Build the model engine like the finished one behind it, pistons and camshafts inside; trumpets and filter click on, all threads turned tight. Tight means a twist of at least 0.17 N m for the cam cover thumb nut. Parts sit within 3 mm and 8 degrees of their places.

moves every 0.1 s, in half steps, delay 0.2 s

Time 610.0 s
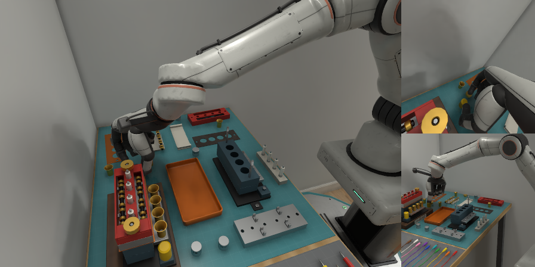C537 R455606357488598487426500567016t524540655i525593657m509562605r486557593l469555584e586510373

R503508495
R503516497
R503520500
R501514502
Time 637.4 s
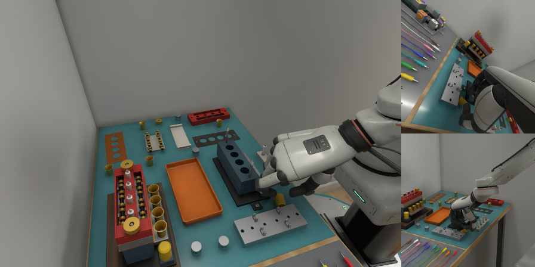C537 R548608339492598520401494492015t524541654i524592656m509562605r486557594l470556585e648488394

R500504503497500500500
R501502502
R500502500
R498504501
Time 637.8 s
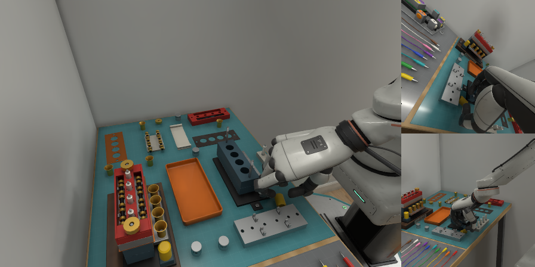C537 R548608339492598519401494492015t524541654i524592656m509562605r486557594l470556585e648488393

hold
R501500502
hold
hold
hold
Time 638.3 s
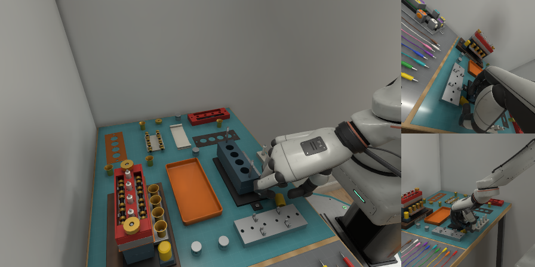C537 R548609339492598519401494492015t524541654i524592656m509562605r486557594l470556585e647488393

R501504502
R501508502
R501510502
R501510502
R501510502
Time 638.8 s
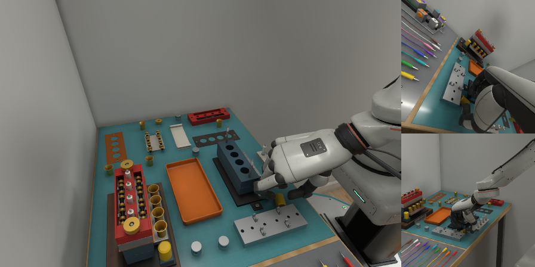C537 R548611339492598519401494492015t524541654i524592656m509562605r486557594l470556585e647488392

R501512502
R500510500
R500510500
R500510500
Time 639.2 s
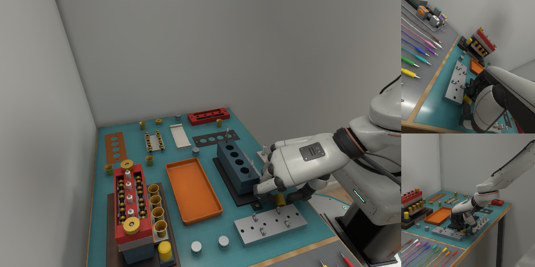C537 R548613339492598519401494492015t524541654i524592656m509562605r486557594l470556585e645488391

R501510502
R500506503
hold
hold
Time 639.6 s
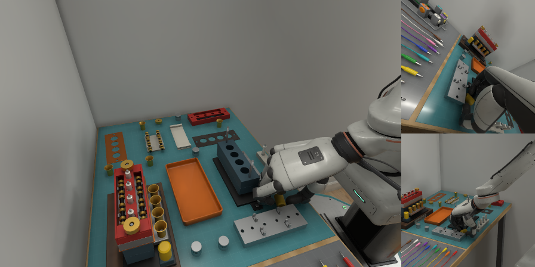C537 R548615339492598519401494492015t524541654i524592656m509562605r486557594l470556585e644488390

Rt500502501i500498500
Rt501504500i501495500
hold
Rt500503500i500495500
Ri500495500
Rt500502501i501495500
